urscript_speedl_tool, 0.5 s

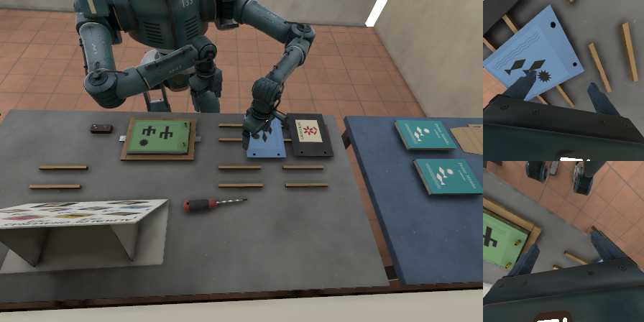R -82 641 648, 0 100 -1, 67 1 74, 100. L 95 641 487, -1 100 1, -67 0 -74, 100. Base. Camera 1583, 6 85 52, 100 -7 0

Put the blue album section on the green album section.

speedl(in_tool([-0.002, 0.005, 0.000, 0.00, -0.01, 0.03]), a=5) # right
rq_move(23) # right
speedl(in_tool([0.001, 0.002, -0.001, 0.00, -0.02, 0.02]), a=5) # left
rq_move(23) # left
set_base([0.000, 0.000, 0.000])
